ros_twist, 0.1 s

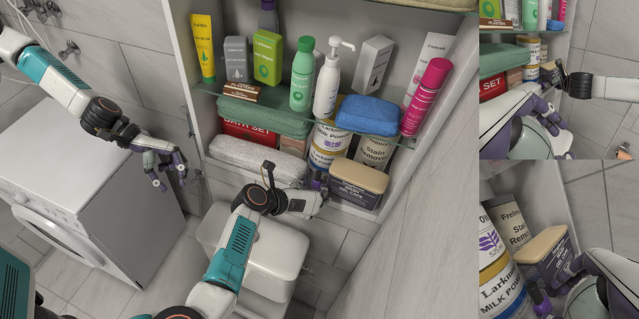R 760 76 1037, 58 58 -57, 71 -71 0, 32, tips 15 24 122, 24 71 123, 6 71 123, -9 31 78, -19 32 70. L 415 146 1144, 1 -71 -71, -100 -1 0, 30, tips 15 -25 122, 24 -70 123, 7 -70 123, -9 -31 78, -18 -32 70. Camera 464 -319 1755, 16 61 -78, 94 -32 -6

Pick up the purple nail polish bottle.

right_twist: {linear: {x: 0.027, y: 0.027, z: -0.025}, angular: {x: 0.00, y: 0.00, z: 0.00}}
right_gripper: {position: 0.032}
right_thumb: {thumb_x: 0.000, thumb_y: 0.000, thumb_z: 0.000}
right_index: {index_x: 0.000, index_y: 0.000, index_z: 0.000}
right_middle: {middle_x: 0.000, middle_y: 0.000, middle_z: 0.000}
right_ring: {ring_x: 0.000, ring_y: 0.000, ring_z: 0.000}
right_little: {little_x: 0.000, little_y: 0.000, little_z: 0.000}
left_twist: {linear: {x: 0.002, y: 0.000, z: 0.000}, angular: {x: 0.00, y: 0.00, z: 0.00}}
left_gripper: {position: 0.030}
left_thumb: {thumb_x: 0.000, thumb_y: 0.000, thumb_z: 0.000}
left_index: {index_x: 0.000, index_y: 0.000, index_z: 0.000}
left_middle: {middle_x: 0.000, middle_y: 0.000, middle_z: 0.000}
left_ring: {ring_x: 0.000, ring_y: 0.000, ring_z: 0.000}
left_little: {little_x: 0.000, little_y: 0.000, little_z: 0.000}
